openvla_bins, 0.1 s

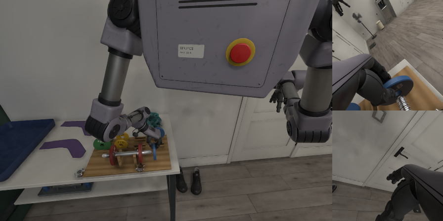R 625 -29 894, 2 86 51, 31 -49 82, 96, tips 15 -12 123, 26 105 124, 5 106 125, -16 106 122, -40 102 103. L -68 218 941, -1 86 51, -100 1 -3, 9, tips 16 -32 124, 21 -56 126, 5 -55 126, -11 -54 122, -29 -51 110. Base. Camera 1590, -2 -86 -51

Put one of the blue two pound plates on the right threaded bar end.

128 128 128 128 128 128 255 128 128 128 128 128 128 128 128 128 128 128 128 128 128 128 125 128 128 127 129 130 0 128 128 128 128 128 128 128 128 128 128 128 128 128 128 128 128 128 128
